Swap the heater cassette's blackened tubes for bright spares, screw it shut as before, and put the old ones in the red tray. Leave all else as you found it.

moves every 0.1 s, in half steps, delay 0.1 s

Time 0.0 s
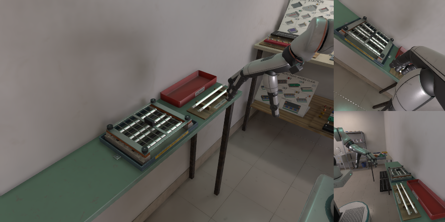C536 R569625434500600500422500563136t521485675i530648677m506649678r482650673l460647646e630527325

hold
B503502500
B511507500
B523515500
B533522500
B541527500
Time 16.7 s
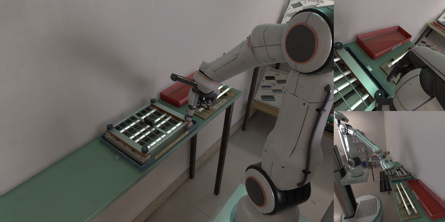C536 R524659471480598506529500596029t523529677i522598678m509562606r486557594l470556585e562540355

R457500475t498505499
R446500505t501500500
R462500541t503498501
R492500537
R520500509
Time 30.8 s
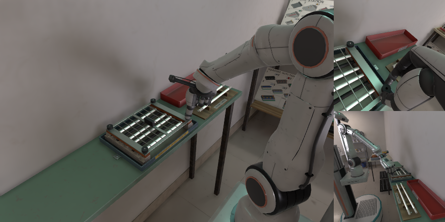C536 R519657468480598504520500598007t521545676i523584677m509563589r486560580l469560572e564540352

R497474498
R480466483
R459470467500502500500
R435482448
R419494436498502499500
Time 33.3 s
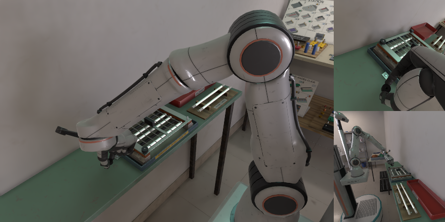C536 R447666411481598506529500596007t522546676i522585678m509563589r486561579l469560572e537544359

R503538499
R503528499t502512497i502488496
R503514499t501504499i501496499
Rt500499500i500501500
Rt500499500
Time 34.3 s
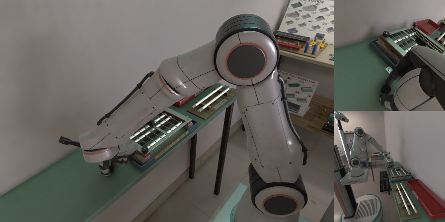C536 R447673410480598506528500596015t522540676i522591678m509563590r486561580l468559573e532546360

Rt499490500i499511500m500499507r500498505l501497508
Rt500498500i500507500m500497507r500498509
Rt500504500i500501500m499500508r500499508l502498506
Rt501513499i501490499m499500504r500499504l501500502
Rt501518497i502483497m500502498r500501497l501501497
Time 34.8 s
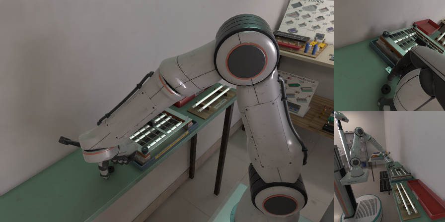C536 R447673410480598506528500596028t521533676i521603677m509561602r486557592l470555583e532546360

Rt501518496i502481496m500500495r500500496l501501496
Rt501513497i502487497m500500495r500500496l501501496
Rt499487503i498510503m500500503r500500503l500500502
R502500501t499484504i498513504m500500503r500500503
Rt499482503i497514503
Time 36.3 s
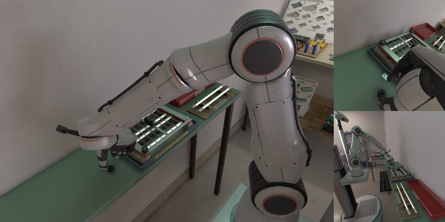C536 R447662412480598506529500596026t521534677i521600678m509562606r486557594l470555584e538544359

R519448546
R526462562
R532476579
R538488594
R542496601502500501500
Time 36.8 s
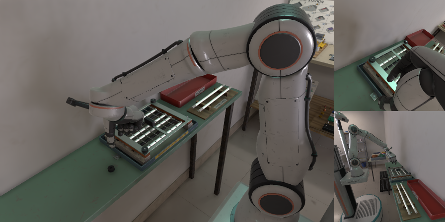C536 R453652428481598505528501596024t522535677i521599678m509562606r486557594l470555584e546542360

R544498602
R544498602
R541498603
R541500603
R543500604
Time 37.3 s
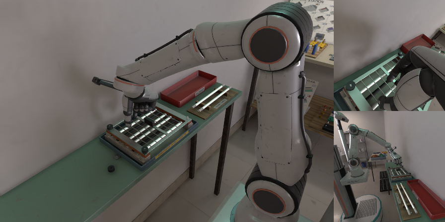C536 R464651455480598505528501596024t522535677i521599678m509562606r486557594l470555584e547542365

R541500603
R543500604
R542500601
R541498600
R539500595
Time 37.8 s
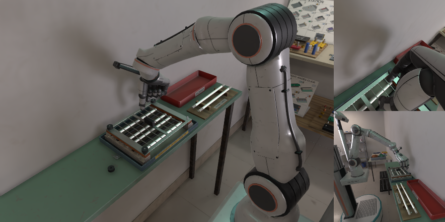C536 R475652483481598504528501596024t521535677i521599678m509562606r486557594l470555584e544545376

R535504583
R522512553
R510518527
R501514505
hold
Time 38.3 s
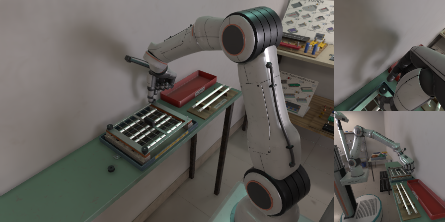C536 R481655499481598505528501596024t522535677i521599678m509562606r486557594l470555584e542548386

hold
hold
hold
hold
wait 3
R487518530
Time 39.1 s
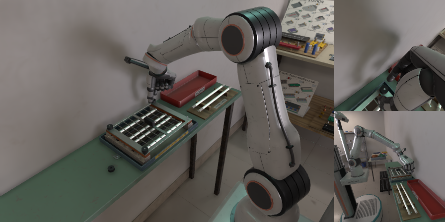C536 R481655499481598506528500596024t522535677i521599678m509562606r486557594l470555584e542549386

R478534557
R493530544
R519508511
R538494490
R548496486
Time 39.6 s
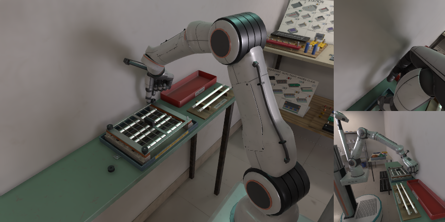C536 R479660507481598505528501596026t524533677i521599678m509562606r486557594l470555584e538553393

R547498488502500501500t492504499
R535498488t491509498
R494498478t494510498
R455498474t499504499
R447500504t502499500
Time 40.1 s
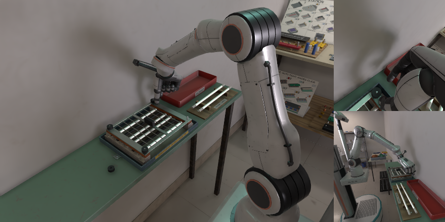C536 R486660503479598506528500596023t519536676i521599678m509562606r486557594l470555584e542550388

R463500539t503498501
R493498535
R520496509
R538494490
R548496486
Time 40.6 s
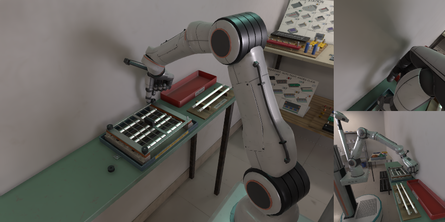C536 R479660507480598506528500596026t524533677i521599678m509562606r486557594l470555584e538553393

R548498486t493505499
R535498488t492510498
R494500478t495510498
R456500472t499503499
R449498505t501499500
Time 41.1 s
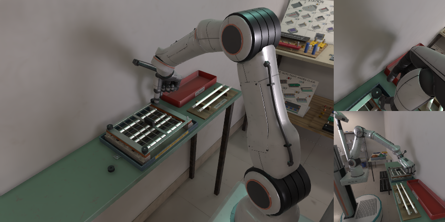C536 R486660503479598506528500596023t519536676i521599678m509562606r486557594l470555584e542550388

R465498540t502498501
R494500534
R519498507t501500500
R538494490
R548496486
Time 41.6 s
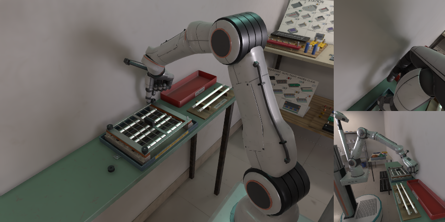C536 R479660507480598506528500596026t524533677i521599678m509562606r486557594l470555584e538552392

R547496488t494505499
R534498490t493510498
R494500478t496510499
R456500472t499503500
R449498505t502499501
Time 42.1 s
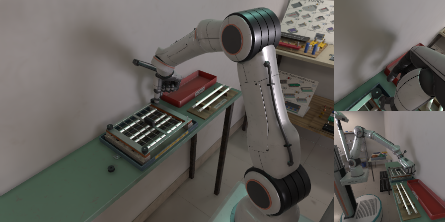C536 R486660503479598506528500596023t519536676i521599678m509562606r486557594l470555584e542550388

R465498540
R493500535t502498500
R519498507
R538494490
R548496486t496502499
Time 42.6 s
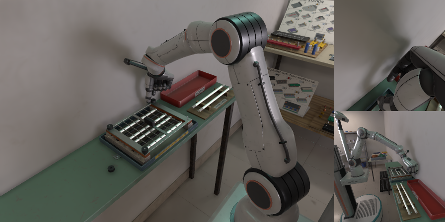C536 R479660507480598506528500596026t525533677i521599678m509562606r486557594l470555584e538552392

R547498488t493505499
R535498488t492509498
R494498478t495509498
R456498472t500503500
R447500504t502499501
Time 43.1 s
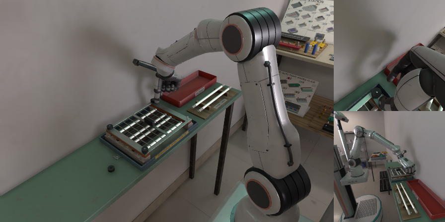C536 R486659503479598506528500596023t519536676i521599678m509562606r486557594l470555584e542549388

R462500541
R493500535
R521496508t501500500
R541494489
R548496486
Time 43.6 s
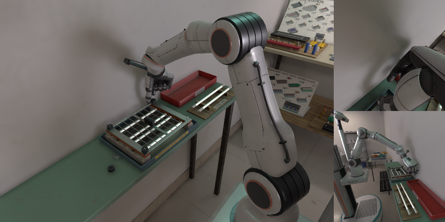C536 R479660507480598506528500596026t524533677i521599678m509562606r486557594l470555584e538552392

R545498487t493505499
R535500488t492509498
R496500479t495510498
R456498472t499503499
R447498504t501499500
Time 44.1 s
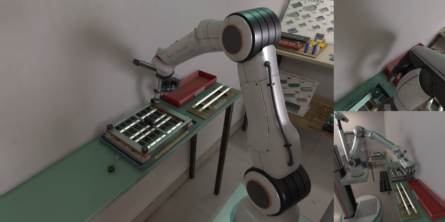C536 R486659503479598506528500596023t519536676i521599678m509562606r486557594l470555584e542549388

R463498539t502498501
R493500535
R520498509
R540496491
R548498486
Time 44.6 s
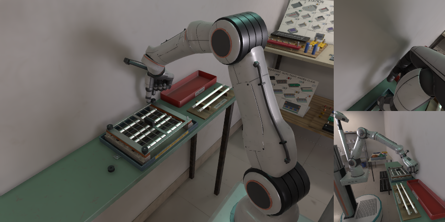C536 R479659507480598506528500596027t524532677i521599678m509562606r486557594l470555584e538552392

R546498485t493506499
R535498488t492510498
R496498479t496510498
R458500469t500503499
R461500475t502499500
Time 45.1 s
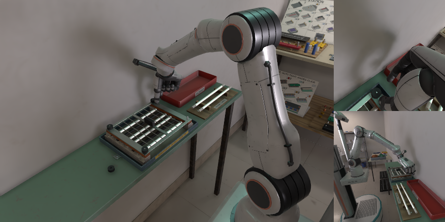C536 R486659503479598506528500596022t519537676i521599678m509562606r486557594l470555584e542549388

R485498489t502497501
hold
hold
R488498528
R477500551
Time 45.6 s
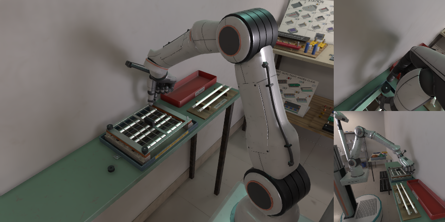C536 R481659500480598506528500596024t521535677i521599678m509562606r486557594l470555584e541550388

R491502539
R519498507500500500500
R538494490
R548496486
R547496488t493506499
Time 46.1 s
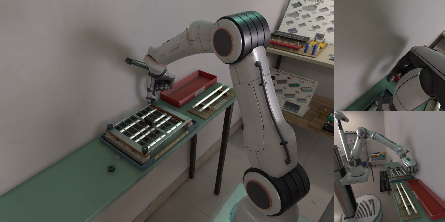C536 R481659506480598506528500596029t527530678i521599678m509562606r486557594l470555584e539552392

R533498487t493510498
R493498480t496510498
R455498474t500503499
R447498504t501499500
R462500538t502497501
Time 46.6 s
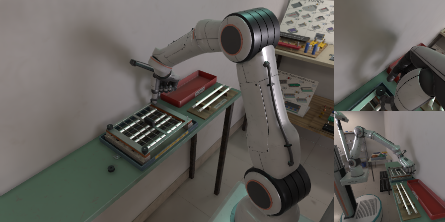C536 R483659502480598506528500596022t519537676i521599678m509562606r486557594l470555584e541550388

R494500534
R520498509
R538494490t500501500
R548496486
R547498488t493506499
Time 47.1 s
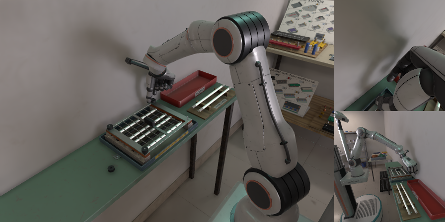C536 R481659506480598506528500596029t527530678i521599678m509562606r486557594l470555584e539552392

R535500488t492510498
R494500478t495510498
R456498472t499503499
R447498504t502499500
R463500539
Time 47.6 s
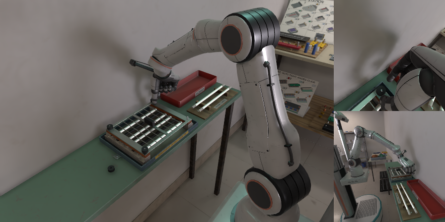C536 R483659501480598506528500596022t519537676i521599678m509562606r486557594l470555584e541550388

R493500535t502498501
R521496508
R540494491
R548496486
R547498488t493505499
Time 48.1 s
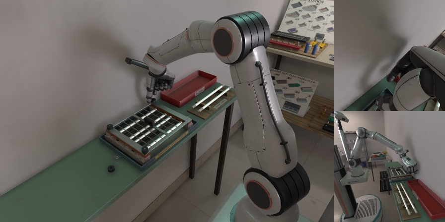C536 R481659506480598506528500596029t527530678i521599678m509562606r486557594l470555584e539552391

R535500488t492509498
R494500478t495509498
R456498472t499503499
R447498504t501499500
R462500541t502498501
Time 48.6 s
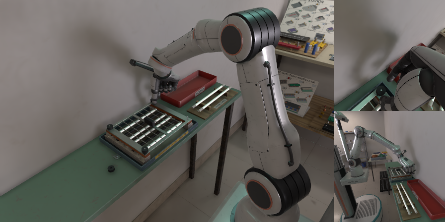C536 R483659501480598506528500596022t519537676i521599678m509562606r486557594l470555584e541550388

R494500534
R521498508t501500500
R540494491
R547496488
R547498488t494506499
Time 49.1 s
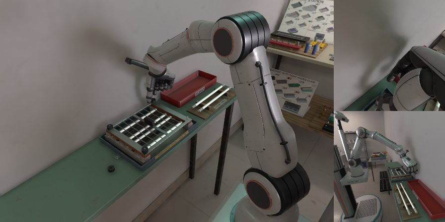C536 R481659506480598506528500596029t527530677i521599678m509562606r486557594l470555584e539552391

R535500488t493510499
R494500478t495510498
R456498472t499503499
R447498504t501499500
R462498541t502497501
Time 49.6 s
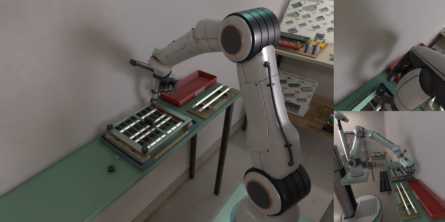C536 R483659501480598506528500596021t519538676i521599678m509562606r486557594l470555584e541550388

R493500535
R521498508
R538496490
R548498486
R547498488t493505499
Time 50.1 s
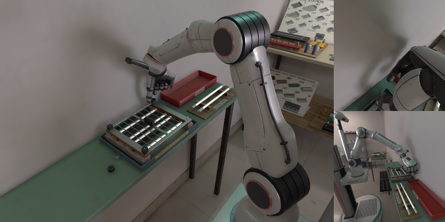C536 R481659506480598506528500596028t527531678i521599678m509562606r486557594l470555584e539552391

R535500488t492509498
R494500478t495509498
R456498472t500503499
R448498502t502499500
R463498539
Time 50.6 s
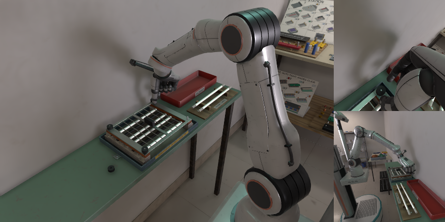C536 R483659501480598506528500596022t519537676i521599678m509562606r486557594l470555584e541550388

R493500535
R520498509
R540496491t500500501
R548498486
R547498488t493505500
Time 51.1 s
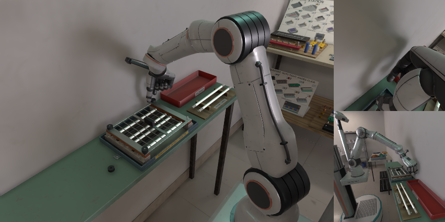C536 R481659506480598506528500596028t527531677i521599678m509562606r486557594l470555584e539552391

R536500486t492509499
R496500479t494510498
R458500469t499503499
R461498475t501499500
R485498489t502497500
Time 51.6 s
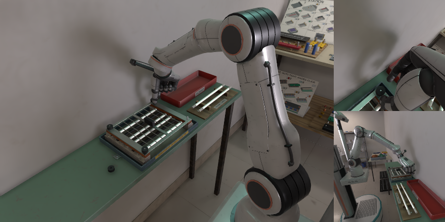C536 R483659501480598506528500596021t519537676i521599678m509562606r486557594l470555584e541549388

Rt502498500
hold
R501498503
R488498525
R477500547
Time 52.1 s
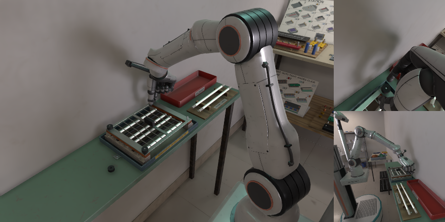C536 R481659500480598506528500596024t521535676i521599678m509562606r486557594l470555584e540550388

R493500535
R518498508
R538494490
R548496486t496502500
R547496488t493505499
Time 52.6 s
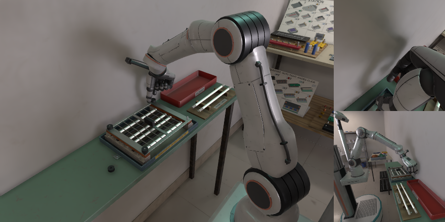C536 R481659506480598505528500596029t527530677i521599678m509562606r486557594l470555584e539552391

R533498487t492509499
R494500478t495509499
R456500472t499503500
R449498505t502499500
R462498541
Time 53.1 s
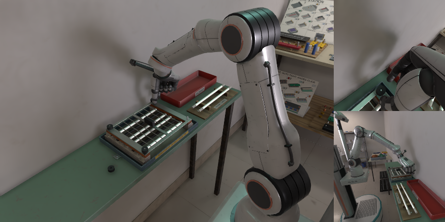C536 R483659501480598506528500596022t518537677i521599678m509562606r486557594l470555584e541550388

R493500535
R521498508t501500500
R538494490
R548496486
R547498488t493505499
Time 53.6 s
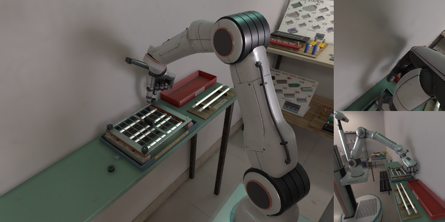C536 R481659506480598506528500596029t527530677i521599678m509562606r486557594l470555584e539552391

R536500486t492509498
R494500478t495510498
R456498472t499503500
R447498504t502499501
R463498539
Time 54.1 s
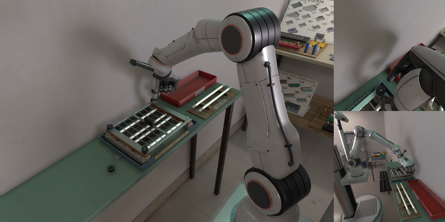C536 R483659501480598506528500596022t519537676i521599678m509562606r486557594l470555584e541550388

R493500535
R520498509
R540496491
R548498486t496502499
R545498487t493505498
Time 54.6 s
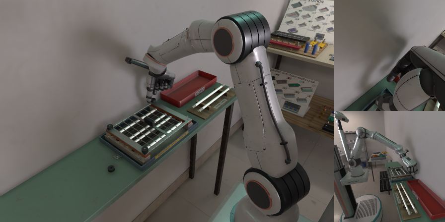C536 R481659506480598506528500596029t527530678i521599678m509562606r486557594l470555584e539552391

R535500488t492509498
R496498479t495509498
R458498473t499503500
R447498504t502499501
R463500539
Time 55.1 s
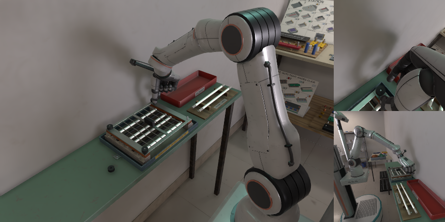C536 R483659501480598506528500596022t518537676i521599678m509562606r486557594l470555584e541549388

R493500535
R520496509
R538494490
R548496486
R547498488t493506498
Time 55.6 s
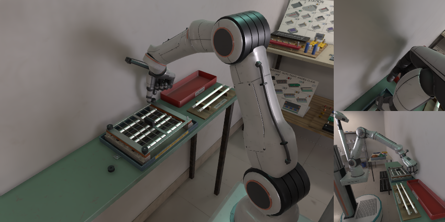C536 R481659506480598505528500596029t527530678i521599678m509562606r486557594l470555584e539552391

R535500488t493509498
R494500478t496509498
R458498473t500503500
R450498503t501499500
R463498539t502498501
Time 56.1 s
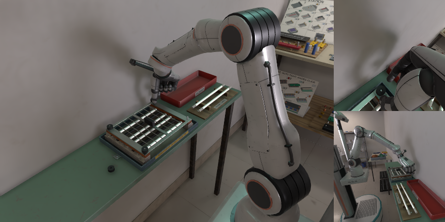C536 R483658501480598506528500596022t519537676i521599678m509562606r486557594l470555584e541550388

R493500535
R520498509
R538496490
R548498486
R546498485t493505499
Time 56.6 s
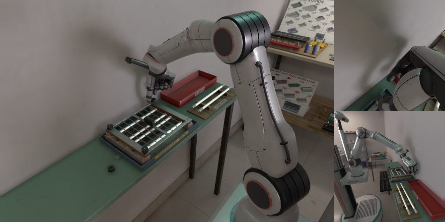C536 R481658506480598505528500596028t527531678i521599678m509562606r486557594l470555584e539552391

R535500488t493509498
R493498480t497508498
R459498467t500502500
R462498473t502499500
hold
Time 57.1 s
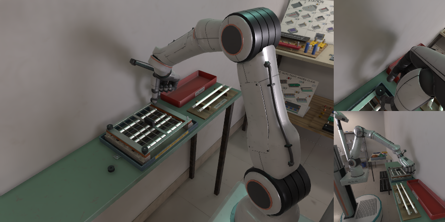C536 R483658501480598506528500596022t519537676i521599678m509562606r486557594l470555584e541549388

hold
hold
R501496498500504500500
R502492501500510500500
R502488501500516500500
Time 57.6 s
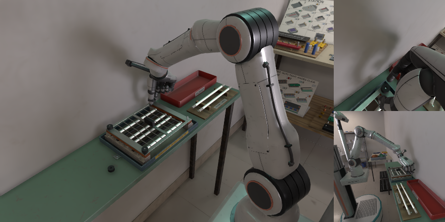C536 R481658500480598506530500596024t521535676i521599678m509562606r486557594l470555584e541549387

R502488501500520500500
R502500501500516500500
R502516501500510500500
R501518498500516500500
R499508497500526500500
